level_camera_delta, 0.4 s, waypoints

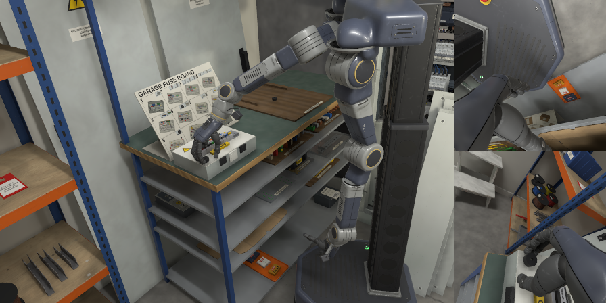R -135 676 1148, 0 100 0, -90 0 -43, 37, tips 16 23 124, 24 72 126, 7 78 127, -10 41 66, -21 39 60. L 232 1104 1114, -59 37 72, -49 -87 5, 96, tips 15 12 123, 21 -106 124, 4 -106 125, -13 -107 122, -28 -104 102. Base. Camera 1616, -5 50 87, 99 10 0

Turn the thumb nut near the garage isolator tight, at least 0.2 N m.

R487502499501500500497t500500500i500499500m499494499r500500500l500500500 L500500501500500500500 B500500499
